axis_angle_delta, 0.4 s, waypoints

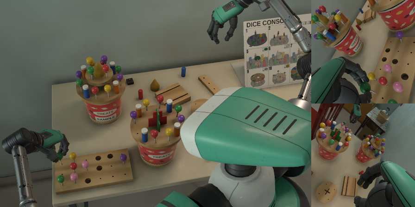R 479 -370 357, -1 0 -100, 49 87 -1, 22, tips 15 28 125, 24 65 126, 7 65 126, -10 40 66, -22 40 59. L 591 274 137, 0 0 -100, -36 93 0, 17, tips 15 -30 124, 23 -62 125, 6 -63 125, -9 -40 59, -21 -39 54. Base. Camera -137 486 1126, 51 -45 -73, -66 -75 0

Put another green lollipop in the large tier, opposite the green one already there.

right position: 0.0 0.0 0.0; thumb: 0.0 0.0 0.0; middle: 0.0 0.0 0.0; little: 0.1 0.0 0.0
left position: -3.8 -7.5 4.7; rotation: 0.07 0.04 -1.00 5.8; gripper: 0.2; thumb: 0.1 -1.2 -0.3; index: -0.1 0.6 -0.2; middle: 0.0 0.5 -0.2; ring: 0.0 -0.1 -0.2; little: 0.0 -0.1 -0.2
